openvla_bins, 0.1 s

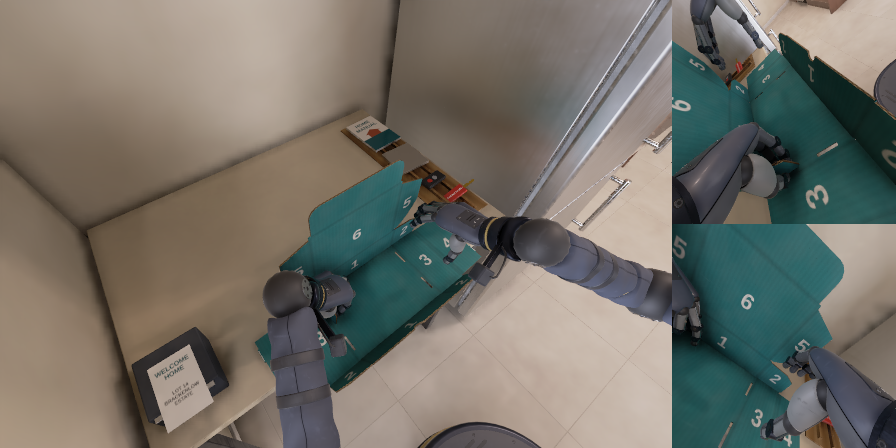R 202 34 685, -17 40 90, -60 -77 23, 85, tips 16 -3 125, 21 97 126, 4 97 125, -12 98 122, -28 98 106. L -8 190 685, -12 62 78, -75 45 -48, 0, tips 6 -36 123, 21 -49 121, 3 -49 118, -15 -113 121, -28 -104 103. Base. Camera 1474, -2 -61 -79

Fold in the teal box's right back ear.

138 119 137 127 129 128 227 128 128 128 128 128 128 128 128 128 128 128 128 128 128 128 127 128 129 128 128 128 0 128 128 128 128 128 128 128 128 128 128 128 128 128 128 128 128 128 128
